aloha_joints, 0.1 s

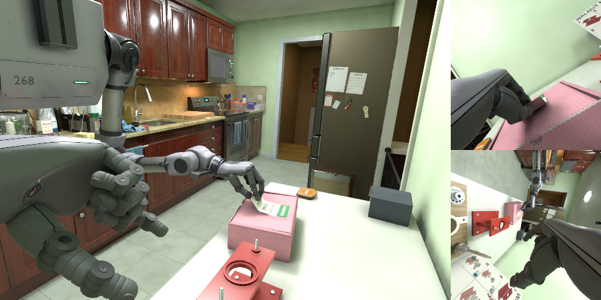R joints 9 38 127 82 -69 -98, 508 -221 265, 80 29 -53, -34 94 0, 52, tips 15 1 125, 25 91 126, 5 43 74, -11 40 66, -27 38 59. L joints -18 0 118 1 -24 2, 478 266 106, 63 -3 -77, -77 -4 -63, 0, tips 14 -37 124, 21 -48 125, 5 -49 124, -12 -42 57, -28 -39 52. Torso joints 611. Base. Camera 651 -371 404, -38 89 -24, 92 40 2
[-0.310, -0.008, 2.057, 0.010, -0.414, 0.033, 0.00, 0.014, -0.037, 0.124, 0.021, -0.048, 0.125, 0.005, -0.049, 0.124, -0.012, -0.042, 0.057, -0.028, -0.039, 0.052, 0.158, 0.666, 2.215, 1.437, -1.207, -1.716, 0.54, 0.015, 0.001, 0.125, 0.025, 0.091, 0.126, 0.005, 0.043, 0.074, -0.011, 0.040, 0.066, -0.027, 0.038, 0.059, 0.611, 0.000, 0.000, 0.000]

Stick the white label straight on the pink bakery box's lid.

[-0.269, -0.010, 2.087, -0.010, -0.590, 0.052, 0.00, 0.014, -0.037, 0.125, 0.021, -0.049, 0.125, 0.005, -0.048, 0.124, -0.012, -0.042, 0.057, -0.027, -0.039, 0.053, 0.158, 0.666, 2.215, 1.437, -1.208, -1.716, 0.54, 0.015, 0.000, 0.124, 0.025, 0.092, 0.126, 0.005, 0.044, 0.075, -0.011, 0.040, 0.066, -0.027, 0.038, 0.059, 0.611, 0.000, 0.000, 0.000]
